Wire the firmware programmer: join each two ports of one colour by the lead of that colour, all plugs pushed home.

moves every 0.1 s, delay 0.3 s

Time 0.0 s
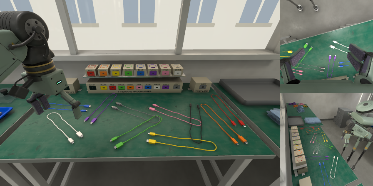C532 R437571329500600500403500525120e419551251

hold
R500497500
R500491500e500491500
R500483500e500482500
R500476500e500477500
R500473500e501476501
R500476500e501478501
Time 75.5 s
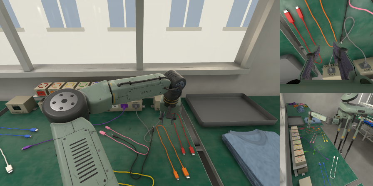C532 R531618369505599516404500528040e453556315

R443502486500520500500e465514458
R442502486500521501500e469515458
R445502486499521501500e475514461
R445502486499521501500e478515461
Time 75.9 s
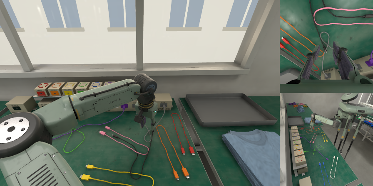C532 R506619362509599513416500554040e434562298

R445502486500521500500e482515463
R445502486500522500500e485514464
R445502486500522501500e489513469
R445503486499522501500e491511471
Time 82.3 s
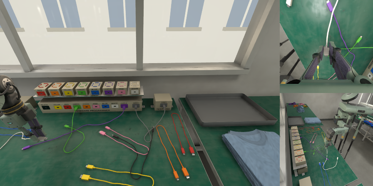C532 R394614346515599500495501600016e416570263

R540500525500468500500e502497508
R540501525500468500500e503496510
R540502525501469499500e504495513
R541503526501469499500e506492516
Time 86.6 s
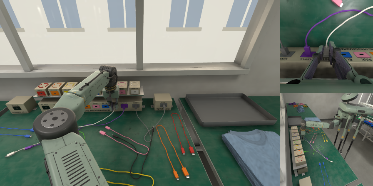C532 R460626408500599513400500497016e444569312

R500501499501500500500
hold
R500500499
R500500499499500500510
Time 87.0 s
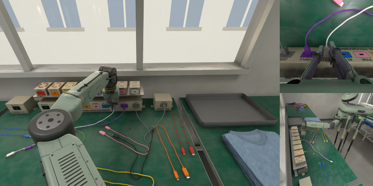C532 R460627408500599515400500497016e442569310

Re501497500
hold
hold
hold
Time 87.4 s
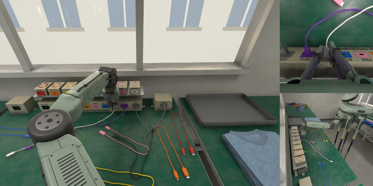C532 R460627408500599515400500497016e442569310

hold
hold
R500492496
R500484491500499500514
R499480478500490500500
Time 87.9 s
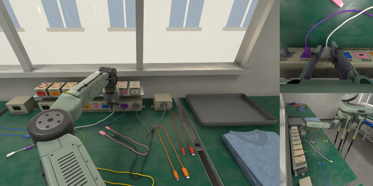C532 R460627408500599515400500497026e442569310

R498484467499480500500e483481476
R498491464497468499500e486480476
R498500468496460498500e492486484
R498506471496457498500e493491487
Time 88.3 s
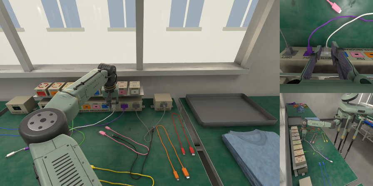C532 R460621401498599515401500486036e437563303

R498508473497457498500e494491488
R498509474498463498500
R498510476498472498500
R498508481498484498500
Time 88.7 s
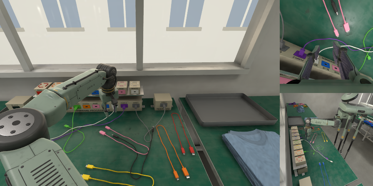C532 R459620389494599509419500441040e434559297

R499506487499494499500
R500503493
hold
hold
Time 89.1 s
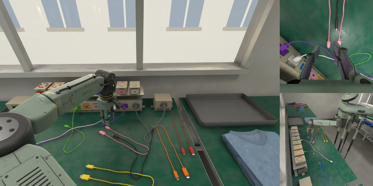C532 R458624378494600504452500412040e430557291

hold
hold
R500508500499501498483
R499517500498502497500
R499523500498502496500e498513504
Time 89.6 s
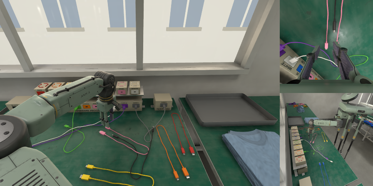C532 R458625377494600503452500412040e430557290

R499524500498501496500
R500520500499501498500
R500514500
R500508500
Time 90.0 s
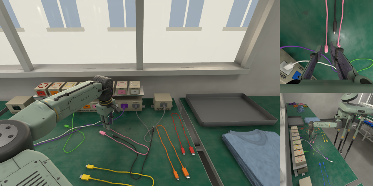C532 R458632377499600501451500413023e429561291

R499504501
R497501502
R494500503
R492500504
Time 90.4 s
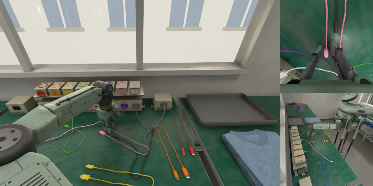C532 R458637377500600500450500414023e429565292

R492500505
R493500505
R493500504
R494500503
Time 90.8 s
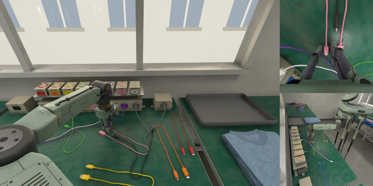C532 R455638378500600500450500414023e429566292

hold
R503500499
R507500496e500495498
R509499495
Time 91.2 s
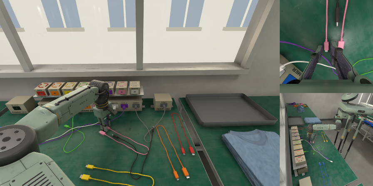C532 R452638380500600500450500414023e429567293

R509499494
R507500496
R504500498
R502500499
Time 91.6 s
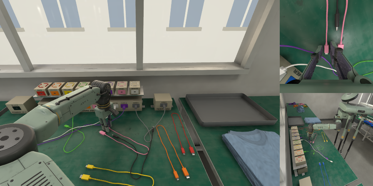C532 R455637378500600500450500414023e429566293

hold
hold
R501501500502500503500
R502501499503500506477
R502500499502500504500
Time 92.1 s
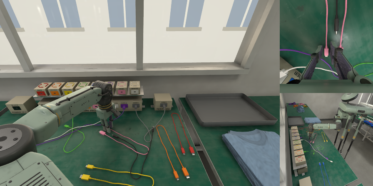C532 R457637377500600500450500414023e429565292

R502501500
hold
hold
hold
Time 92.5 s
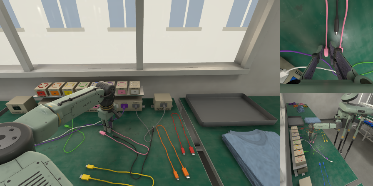C532 R458638377494600503450500413013e429564292

hold
hold
hold
hold
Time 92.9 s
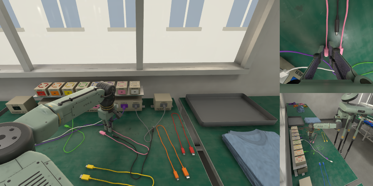C532 R458638377494600503450500413012e429564292

R500493500
R500483500500501500500
R501468502500508500500e503484497
R504458504500516500500e505481498
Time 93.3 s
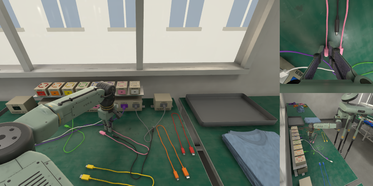C532 R458637377494600503450500413012e429563292

R508454508500526500500e507484502
R513457512500534500500e510488509
R517462516500537500500e512492513
R519464519500538500500e515494518
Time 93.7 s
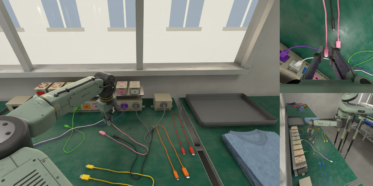C532 R460620379495600505431500428012e431556291

R520469523500535500500e519496523
R521472529500532500500e524497528
R517483533500522501500e527501530
R511493535501512501500e528504530
